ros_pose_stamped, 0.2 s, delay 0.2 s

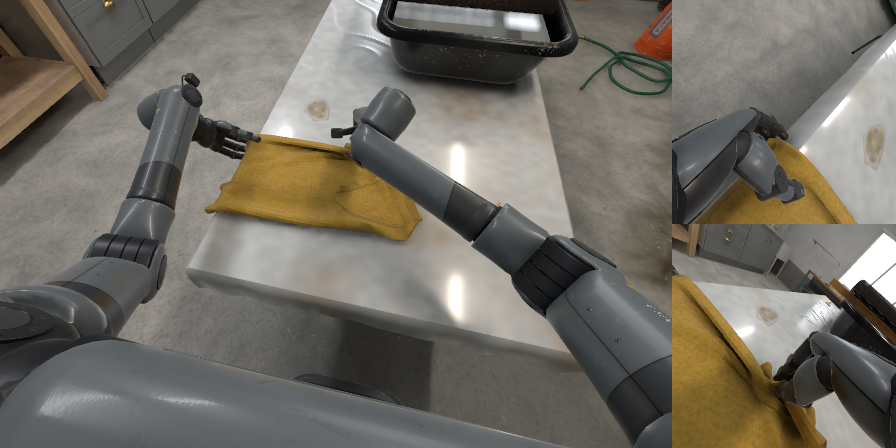R 680 74 761, 10 4 -99, 95 29 11, 0, tips 15 37 124, 24 51 125, 6 52 126, -13 48 121. L 675 358 723, 26 -87 -41, -43 -49 76, 66, tips 17 -6 124, 27 -88 125, 6 -87 125, -16 -90 121. Base. Head 12 57. Camera 119 15 1278, 53 11 -84, 21 -98 0
right_pose: {position: {x: 0.6799, y: 0.0736, z: 0.7610}, orientation: {x: 0.592, y: 0.804, z: 0.045, w: 0.027}}
right_gripper: {position: 0.0000}
right_thumb: {thumb_x: 0.0146, thumb_y: 0.0369, thumb_z: 0.1237}
right_index: {index_x: 0.0238, index_y: 0.0506, index_z: 0.1250}
right_middle: {middle_x: 0.0056, middle_y: 0.0521, middle_z: 0.1259}
right_ring: {ring_x: -0.0126, ring_y: 0.0476, ring_z: 0.1212}
left_pose: {position: {x: 0.6745, y: 0.3579, z: 0.7229}, orientation: {x: 0.832, y: -0.123, z: 0.226, w: 0.491}}
left_gripper: {position: 0.0656}
left_thumb: {thumb_x: 0.0169, thumb_y: -0.0056, thumb_z: 0.1237}
left_index: {index_x: 0.0273, index_y: -0.0883, index_z: 0.1249}
left_middle: {middle_x: 0.0056, middle_y: -0.0870, middle_z: 0.1247}
left_ring: {ring_x: -0.0165, ring_y: -0.0902, ring_z: 0.1214}
base: {forward: 0.0000, left: 0.0000, turn_left: 0.000}
head: {pan: 0.211, tilt: 0.995}

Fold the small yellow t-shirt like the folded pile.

right_pose: {position: {x: 0.6799, y: 0.0736, z: 0.7609}, orientation: {x: 0.592, y: 0.804, z: 0.045, w: 0.027}}
right_thumb: {thumb_x: 0.0226, thumb_y: 0.0761, thumb_z: 0.1027}
right_index: {index_x: 0.0219, index_y: 0.0269, index_z: 0.1124}
right_middle: {middle_x: 0.0056, middle_y: 0.0375, middle_z: 0.1180}
right_ring: {ring_x: -0.0122, ring_y: 0.0483, ring_z: 0.1213}
left_pose: {position: {x: 0.6757, y: 0.3613, z: 0.7261}, orientation: {x: 0.832, y: -0.123, z: 0.226, w: 0.491}}
left_gripper: {position: 0.0535}
left_thumb: {thumb_x: 0.0170, thumb_y: -0.0117, thumb_z: 0.1237}
left_index: {index_x: 0.0271, index_y: -0.0819, index_z: 0.1249}
left_middle: {middle_x: 0.0056, middle_y: -0.0791, middle_z: 0.1247}
left_ring: {ring_x: -0.0162, ring_y: -0.0838, ring_z: 0.1214}
